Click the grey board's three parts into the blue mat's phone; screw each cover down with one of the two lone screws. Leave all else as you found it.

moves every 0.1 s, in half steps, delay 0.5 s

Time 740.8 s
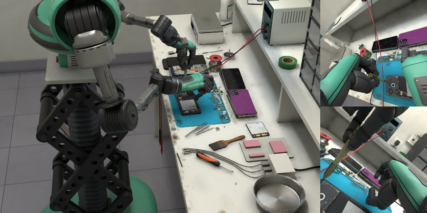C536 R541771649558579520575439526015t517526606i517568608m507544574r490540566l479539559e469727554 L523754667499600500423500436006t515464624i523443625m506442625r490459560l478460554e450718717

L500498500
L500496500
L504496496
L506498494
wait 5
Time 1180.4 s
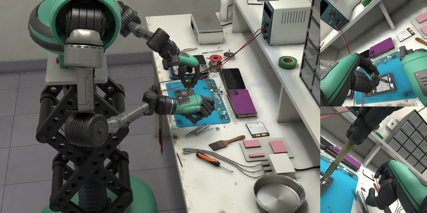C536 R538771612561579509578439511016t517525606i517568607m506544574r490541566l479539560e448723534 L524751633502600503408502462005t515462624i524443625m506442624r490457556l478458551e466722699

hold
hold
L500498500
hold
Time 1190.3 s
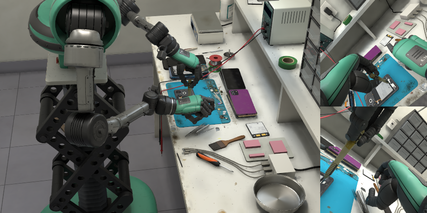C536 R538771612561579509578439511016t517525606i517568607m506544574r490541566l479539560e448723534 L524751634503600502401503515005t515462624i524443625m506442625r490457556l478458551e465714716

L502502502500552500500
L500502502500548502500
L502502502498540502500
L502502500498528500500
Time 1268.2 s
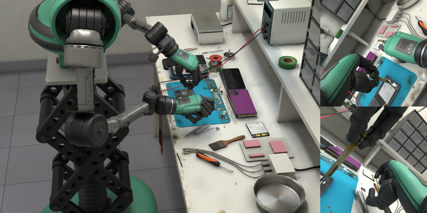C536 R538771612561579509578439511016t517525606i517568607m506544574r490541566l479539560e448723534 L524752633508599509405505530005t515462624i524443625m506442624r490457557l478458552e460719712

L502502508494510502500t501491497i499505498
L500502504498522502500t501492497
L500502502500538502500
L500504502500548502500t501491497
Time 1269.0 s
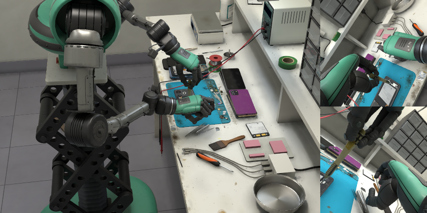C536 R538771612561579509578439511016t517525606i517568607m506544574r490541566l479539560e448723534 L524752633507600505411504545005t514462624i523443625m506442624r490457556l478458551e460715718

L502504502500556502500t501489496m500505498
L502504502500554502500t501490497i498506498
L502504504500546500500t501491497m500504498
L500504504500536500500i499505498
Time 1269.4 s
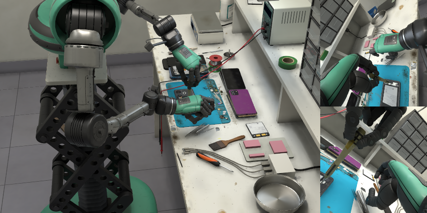C536 R538771612561579509578439511016t517525606i517568607m506544574r490541566l479539560e448723534 L524751634509600502436504576004t515462624i524443625m506442625r490457556l478458551e463708725

L500504502500522502500
L500504500500510502500
hold
hold
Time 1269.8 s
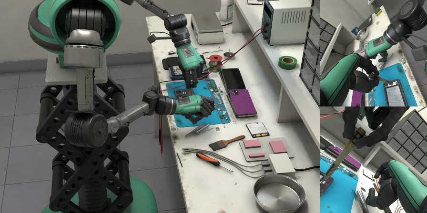C536 R538771612561579509578439511016t517525606i517568607m506544574r490541566l479539560e448723534 L524751634509600499469504595005t514462624i523443625m506442625r490457556l478458551e468701728

L502504500502500504500t502489496i498506498m500505498
L508504498504500510500
L512504497505504512500
L508504496504516508500t502488496
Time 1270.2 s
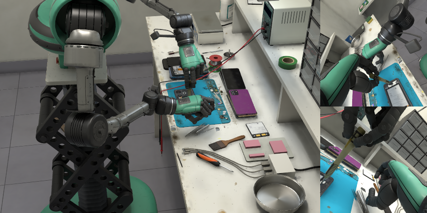C536 R538771612561579509578439511016t517525606i517568607m506544574r490541566l479539560e448723534 L524751634509600497479504598005t514462624i524443625m506442624r490457556l478458551e469700728

L502504498502532502500t502487496i499507498
L498506500502548500500m500506498
L498506500502556500500
L498506500502560502500t501488496m500505498
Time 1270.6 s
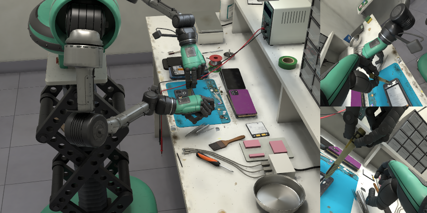C536 R538771612561579509578439511016t517525606i517568607m506544574r490541566l479539560e448723534 L525751634503600499480501598004t515462624i523443625m506442624r490457556l478458551e472700726

R500500500 L498504500502560502500t501489497
L498504500502560502500t501490497i498506498m500504498
L498504500500562502500t501491497i498505498
L498504502500562500500t501492497m500503499
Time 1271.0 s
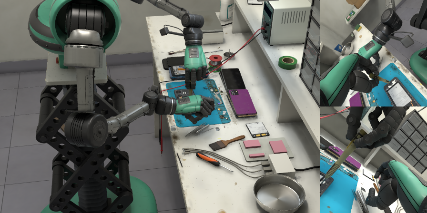C536 R538771612561579509578439511016t517525606i517568607m506544574r490541566l479539560e448723534 L525752633503600499511500599004t515462624i524443625m506442624r490457556l478458551e478699722

L498504500502556500500i499504498
L498504500502546500500i499505498
L498504500502532502500t502489496i499506498m500504498
L500502502502516502500t502487496i499507498m500506498
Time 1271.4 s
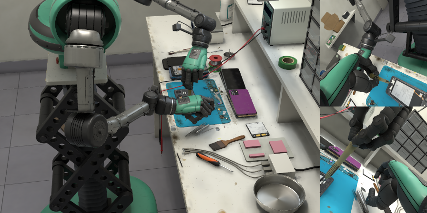C536 R538771612561579509578439511016t517525606i517568607m506544574r490541566l479539560e448723534 L525751633502600498553500585005t514462624i523443625m506442624r490457556l478458551e485699715

L500502502500506500500t502486495i499508497
hold
hold
Lt502488496i498507498
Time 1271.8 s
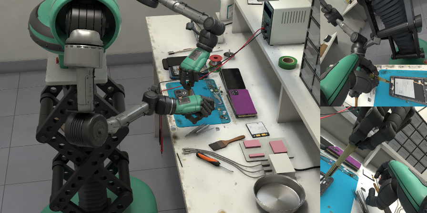C536 R538771612561579509578439511016t517525606i517568607m506544574r490541566l479539560e448723534 L524752633501600498578500563005t514462624i523443625m506442624r490457556l478458551e491697708

L502504500502500500500m500505498
L502504498i498506498
L500504498502510500500t501489497
L500504500502524500500t501490497
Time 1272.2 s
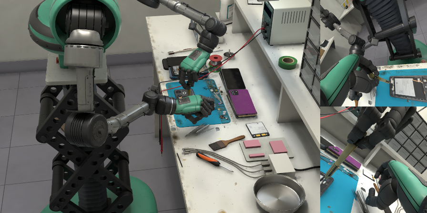C536 R538771612561579509578439511016t517525606i517568607m506544574r490541566l479539560e448723534 L524751633501600498579500561004t514462624i524443625m506442625r490457556l478458551e491697708

L500504502502540500500m500504498
L498504502502554500500i499505498
L498504502502562500500t501491497m500503499
L498504502502564500500
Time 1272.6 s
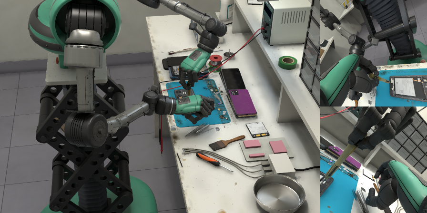C536 R538771612561579509578439511016t517525606i517568607m506544574r490541566l479539560e448723534 L525751633501600498581500559004t515462624i524443625m506442625r490457556l478458551e492697706

L498502502500564500500t501490497m500504499
L498502504500562500500
L500504504502562500500
L500504502502564500500
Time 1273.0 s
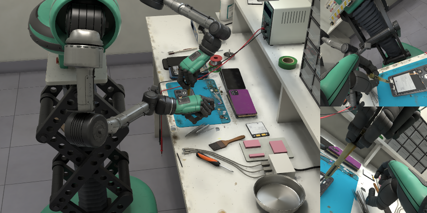C536 R538771612561579509578439511016t517525606i517568607m506544574r490541566l479539560e448723534 L524752633501600498597500526005t514462624i524443625m506442624r490457556l478458551e496695699

L500502502502556500500
L500502502502544498500
L500502502502526500500
L500502502500512500500
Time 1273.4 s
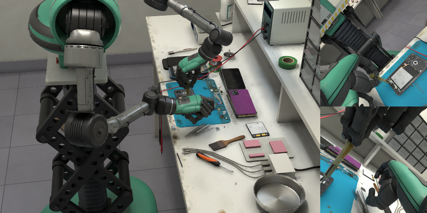C536 R538771612561579509578439511016t517525606i517568607m506544574r490541566l479539560e448723534 L524752634500600497598500480005t514462624i524443625m506442625r490457556l478458551e500692692

L500502500
Lt502491497
hold
hold
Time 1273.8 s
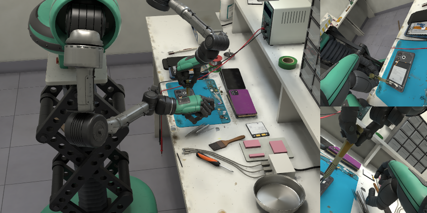C536 R538771612561579509578439511016t517525606i517568607m506544574r490541566l479539560e448723534 L524752634499600498587500450005t514462624i524443625m506442625r490457556l478458551e502690688

hold
hold
L500496500
L500494500500496500500e506488502
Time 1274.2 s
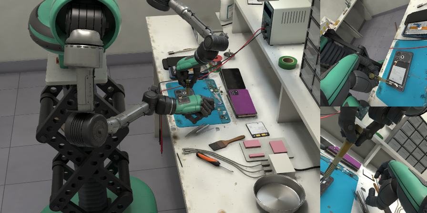C536 R538771612561579509578439511016t517525606i517568607m506544574r490541566l479539560e448723534 L524752634499600498586499449005t515462624i524443625m506442625r490457556l478458551e502690688

L502496502500476500500e507478512
L502498502498454500500e507474526
L500498504496430500500e500476546
L498498504494412500500
L500498504494402500500e470510577
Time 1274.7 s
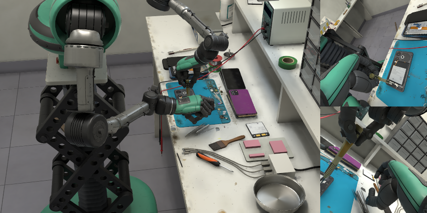C536 R538771612561579509578439511016t517525606i517568607m506544574r490541566l479539560e448723534 L524751634499600498586499449005t515462624i524443625m506442625r490457556l478458551e502689688

L498500504494402500500
L498498504494402500500
L498498504494400500500
L498498502494400500500
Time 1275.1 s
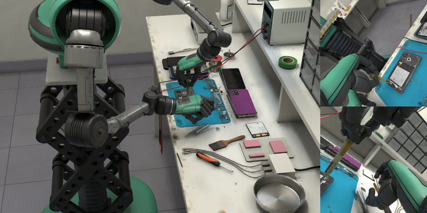C536 R538771612561579509578439511016t517525606i517568607m506544574r490541566l479539560e448723534 L524751634501600497599499487005t515462624i524443625m506442625r490457556l478458551e502686697

L496498500494402500500
L496500500494402500500
L498500500496400500500
L498498498496402500500
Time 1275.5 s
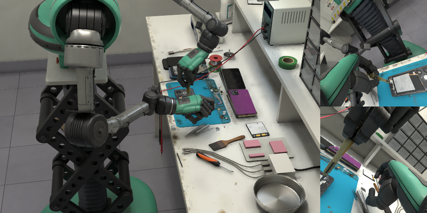C536 R538771612561579509578439511016t517525606i517568607m506544574r490541566l479539560e448723534 L524751635504600495583499556005t515462624i524443625m506442625r490457556l478458551e492689714

L498498494496406498500e441532523
L498500494496406498500e436560505
L500500498496402498500
L502498498498400498500
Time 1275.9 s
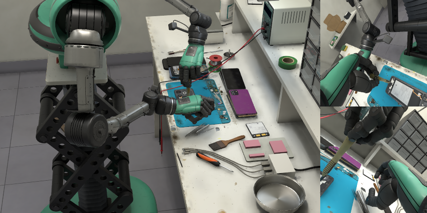C536 R538771612561579509578439511016t517525606i517568607m506544574r490541566l479539560e448723534 L524751635507600497524501597005t515462624i524443625m506442625r490457556l478458551e480690728

L504498496498400498500
L504498494500400498500
L506498496500398498500
L506498496500398500500
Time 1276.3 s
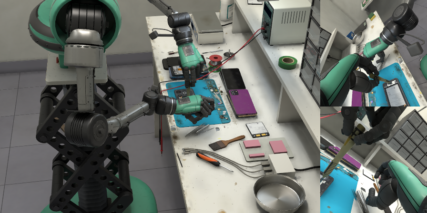C536 R538771612561579509578439511016t517525606i517568607m506544574r490541566l479539560e448723534 L523751634507600500455503589005t515462624i524443625m506442625r490457556l478458551e468700730

L504500498500402500500e509552398
L502500498502416500500
L502500500502436500500
L502500500502464500500
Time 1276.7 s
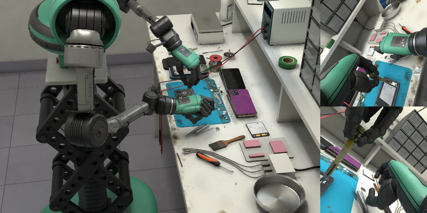C536 R538771612561579509578439511016t517525606i517568607m506544574r490541566l479539560e448723534 L524751634505600504407504536005t515462624i524443625m506442625r490457556l478458551e464714717

L500500500502486500500
Lt500491497i499505499m500504498
L500498502502500500500
hold
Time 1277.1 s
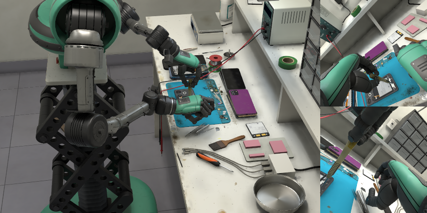C536 R538771612561579509578439511016t517525606i517568607m506544574r490541566l479539560e448723534 L525751633502600505404503472005t515462624i524443625m506442625r490457556l478458551e465723699

L500500504
L498500508t501493498i499504498
hold
hold
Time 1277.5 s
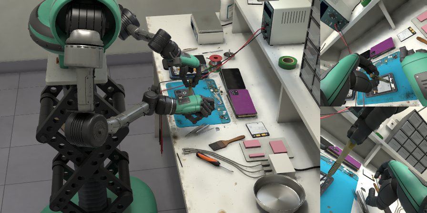C536 R538771612561579509578439511016t517525606i517568607m506544574r490541566l479539560e448723534 L525751634501600506408503462005t515462624i524442625m506442625r490457556l478458551e465723696

hold
L502500496t500491497
L504500492i499505499
hold
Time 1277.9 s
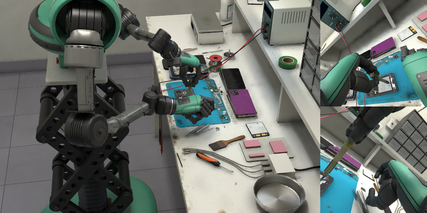C536 R538771612561579509578439511016t517525606i517568607m506544574r490541566l479539560e448723534 L525751635501600507408503462005t515462624i524443625m506442625r490457556l478458551e465723697

Lt501491497m500505498
L500500500
hold
Lt501493498i499504498m500504498
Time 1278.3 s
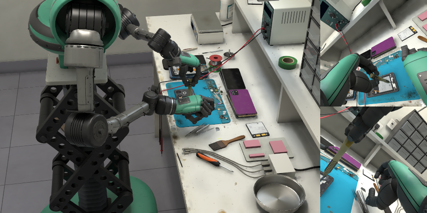C536 R538771612561579509578439511016t517525606i517568607m506544574r490541566l479539560e448723534 L525751634501600507408503462005t515462624i524443625m506442625r490457556l478458551e465723696

L496498502496500496500m500503498
L492498504494500494500t501494498
L494500502496500494500t501493498
L498500500498500498500t501491497i498505498m499505498
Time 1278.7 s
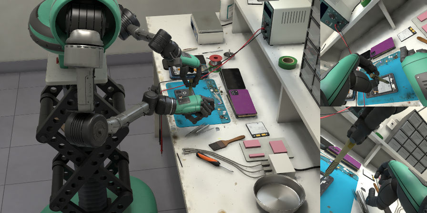C536 R538771612561579509578439511016t517525606i517568607m506544574r490541566l479539560e448723534 L525751634501600507408503462005t515462624i524443626m506442625r490457556l478458551e465723696

Lt501489496i498506498
Lt501488496
Lt501488496m500506498
Lt501488496i499507498
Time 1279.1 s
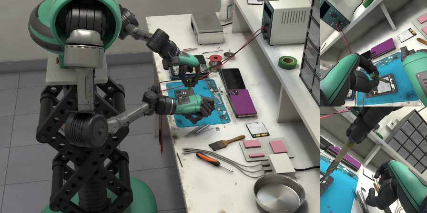C536 R538771612561579509578439511016t517525606i517568607m506544574r490541566l479539560e448723534 L524751634504600504408505462005t515463624i524443625m507442624r490457556l478458551e463724698

hold
L498500500
Lt501489497m500505498
L498502500t501490497i498505498
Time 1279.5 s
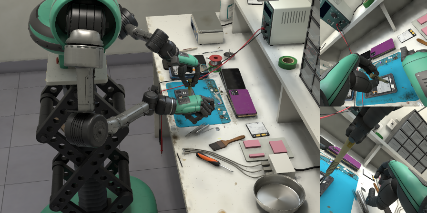C536 R538771612561579509578439511016t517525606i517568607m506544574r490541566l479539560e448723534 L524751634504600504408505462005t515462624i523442625m506442624r490457556l478458551e463724698

Lm500504498
L498502500t501492497i499504498
L500502500i499504499m500503499
L500502500t501493498
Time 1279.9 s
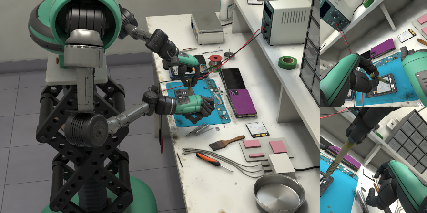C536 R538771612561579509578439511016t517525606i517568607m506544574r490541566l479539560e448723534 L524751634504600504408505462004t514462624i524443625m506442625r490457556l478458551e463724698

Lt501491497i499505498m500504498
Lt501490497i499506498m500505498
hold
hold
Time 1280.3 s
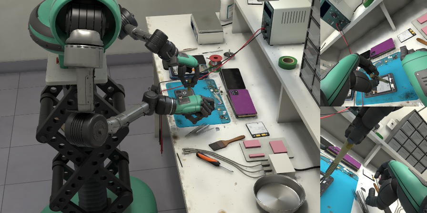C536 R538771612561579509578439511016t517525606i517568607m506544574r490541566l479539560e448723534 L524752634504600504408505462005t515462624i524442625m506442624r490457556l478458551e463724698

L500498500
L500496500
hold
hold
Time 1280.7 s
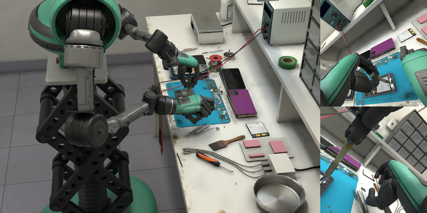C536 R538771612561579509578439511016t517525606i517568607m506544574r490541566l479539560e448723534 L524752634504600504408505462005t515462624i524443625m506442625r490457556l478458551e463724698

Lt501491497i499505498m500504498
Lt501492497
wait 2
L500500502t501489496i499505498
Lt501487496i499506498m500505498
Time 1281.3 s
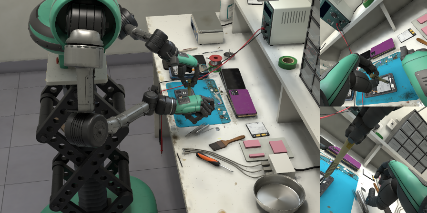C536 R538771612561579509578439511016t517525606i517568607m506544574r490541566l479539560e448723534 L524751634504600504408505462005t515462624i524443625m506442625r490457556l478458551e463724698

L500500502t501486496
L500502502i498507498m500506498
Lm500506497
L500502500t501489496
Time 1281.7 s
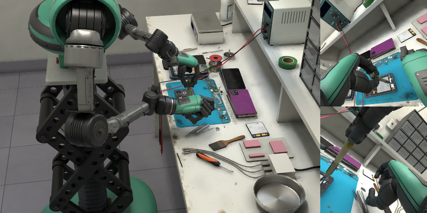C536 R538771612561579509578439511016t517525606i517568607m506544574r490541566l479539560e448723534 L524751634504600504408505462005t515463624i524443625m506443624r490457556l478458551e463724698

Lt501491497i499505498m500505498
Lt501493497i499504498m500504498
Lt501493498m500503499
Li499504499
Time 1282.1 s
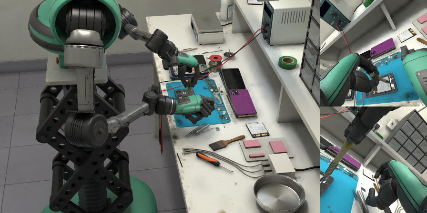C536 R538771612561579509578439511016t517525606i517568607m506544574r490541566l479539560e448723534 L524752634504600504408505462004t514462624i524443625m506442625r490457556l478458551e463724699

Lt501490497i499505498m499504498
L500502500t501488496i499506498m499505498
Lt501489496
L498502494506500498500
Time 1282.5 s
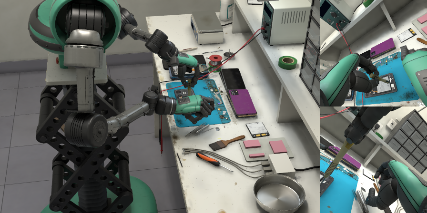C536 R538771612561579509578439511016t517525606i517568607m506544574r490541566l479539560e448723534 L524752634504600504408505462005t515463624i524443625m507442624r490457556l478458551e463724699

L496502490510502496500t501490497
L496504492508514496500
L498502498502530498500
L500502504500548500500
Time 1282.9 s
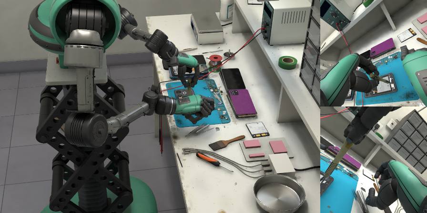C536 R538771612561579509578439511016t517525606i517568607m506544574r490541566l479539560e448723534 L524752634504600504408505462004t514462624i524443625m506442624r490457556l478458551e463724699

L500502506500560500500
L498502506500566500500
L498502504500564500500
L500502504500554502500
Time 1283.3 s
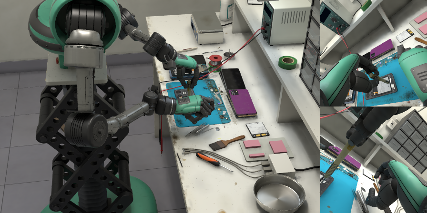C536 R538771612561579509578439511016t517525606i517568607m506544574r490541566l479539560e448723534 L523752633507599508404509472004t514462624i524443625m506442624r490457556l478458551e463723700

L500502504500540502500
L500502502498522500500
L500502500498508500500t501491497
L500502500
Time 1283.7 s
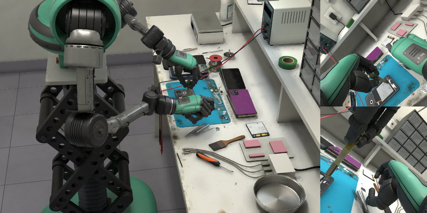C536 R538771612561579509578439511016t517525606i517568607m506544574r490541566l479539560e448723534 L523752634510599504402509517004t514462624i524443625m506442624r490457556l478458551e462716715

hold
L502502500
L508502500502500506500
L514502499505502512500
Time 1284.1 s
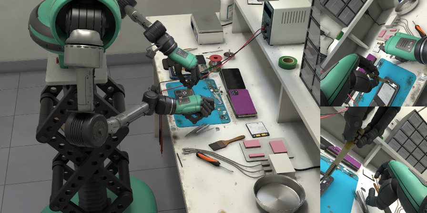C536 R538771612561579509578439511016t517525606i517568607m506544574r490541566l479539560e448723534 L523752634510599502407509535004t514462624i524443625m506442624r490457556l478458551e462712721

L510502498504516510500
L504502500502532504500
L500502504500550502500
L498504504500562502500
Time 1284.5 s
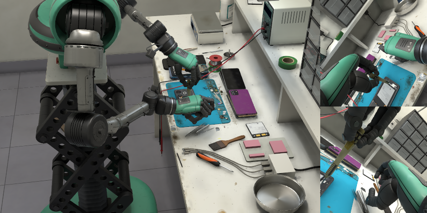C536 R538771612561579509578439511016t517525606i517568607m506544574r490541566l479539560e448723534 L524752634509600502407508535004t514462624i524443625m506442624r490457556l478458551e463712720

L498504504500568500500
L500502502500570500500
L502502502500568500500
L502502502500566502500
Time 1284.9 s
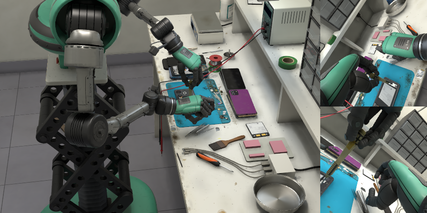C536 R538771612561579509578439511016t517525606i517568607m506544574r490541566l479539560e448723534 L525752633505600503416503555004t514462624i524443625m506442624r490457556l478458551e466708723

L500502504500556502500
L500502502498544500500
L500502500498524500500
hold
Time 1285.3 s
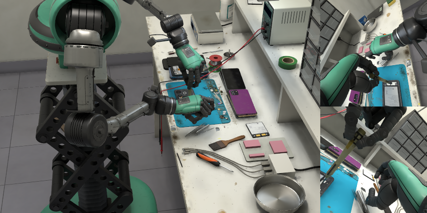C536 R538771612561579509578439511016t517525606i517568607m506544574r490541566l479539560e448723534 L524752634506600500453502588004t514462624i524443625m506442624r490457556l478458551e470699729

hold
L500502500502502500500t502490497i498506498
L500502496506500500500
L500504492510502500500
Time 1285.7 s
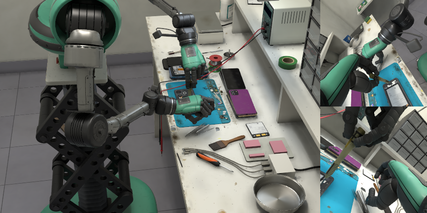C536 R538771612561579509578439511016t517525606i517568607m506544574r490541566l479539560e448723534 L525752634506600498483503598004t514462624i524443625m506442624r490457556l478458551e474696729

L500504492508514498500
L498504498504528500500
L498504504502542500500
L498504504502552500500
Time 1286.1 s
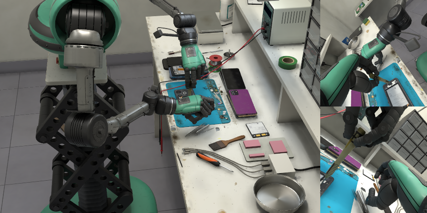C536 R538771612561579509578439511016t517525606i517568607m506544574r490541566l479539560e448723534 L524752634506600499483501599005t515462624i524443625m506442624r490457556l478458551e475696728

L498504502502558500500
L498504502500560502500
L498504504500560502500
L500504504500560500500
